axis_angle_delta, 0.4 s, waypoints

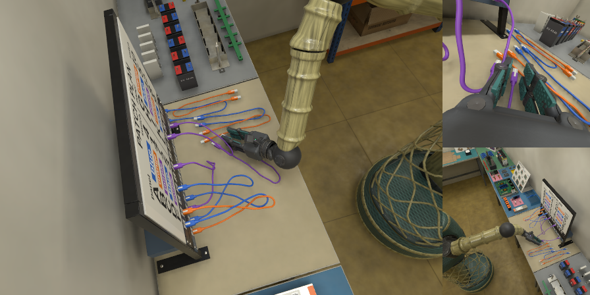R 824 -454 851, 47 -81 -34, -86 -51 0, 25. Base. Camera 981 39 1757, -11 -46 -88, -89 43 -12

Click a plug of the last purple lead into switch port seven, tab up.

position: 0.1 -0.2 0.1; rotation: 0.01 -0.08 1.00 0.5
base: 0.0 0.0 0.0
